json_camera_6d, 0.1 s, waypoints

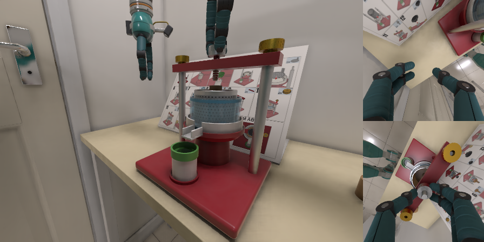R 65 -135 248, 1 97 25, 11 -25 96, 21, tips 0 -19 145, 12 20 146, -12 18 146. L -107 -138 409, -1 97 25, 13 25 -96, 35, tips 0 27 146, 12 -26 147, -12 -26 147. Base. Head 34 15. Camera 173, 0 -97 -26
{"right": {"position": [0.065, -0.135, 0.248], "rotation": [-0.993, -0.021, 0.113, 0.114, -0.252, 0.961], "gripper": 0.021, "thumb": [0.000, -0.019, 0.145], "index": [0.012, 0.020, 0.146], "middle": [-0.012, 0.018, 0.146]}, "left": {"position": [-0.107, -0.138, 0.409], "rotation": [0.992, -0.023, 0.124, 0.125, 0.247, -0.961], "gripper": 0.035, "thumb": [0.000, 0.027, 0.146], "index": [0.012, -0.026, 0.147], "middle": [-0.012, -0.026, 0.147]}, "base": [0.000, 0.000, 0.000], "head": [0.600, 0.262]}

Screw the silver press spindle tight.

{"right": {"position": [0.062, -0.135, 0.249], "rotation": [-0.480, -0.222, 0.849, 0.877, -0.132, 0.462], "gripper": 0.006, "thumb": [0.000, -0.007, 0.140], "index": [0.012, 0.012, 0.144], "middle": [-0.012, 0.012, 0.143]}, "left": {"position": [-0.107, -0.139, 0.409], "rotation": [0.993, -0.021, 0.120, 0.121, 0.247, -0.961], "gripper": 0.036, "thumb": [0.000, 0.027, 0.145], "index": [0.012, -0.026, 0.147], "middle": [-0.012, -0.027, 0.146]}, "base": [0.000, 0.000, 0.000], "head": [0.597, 0.261]}
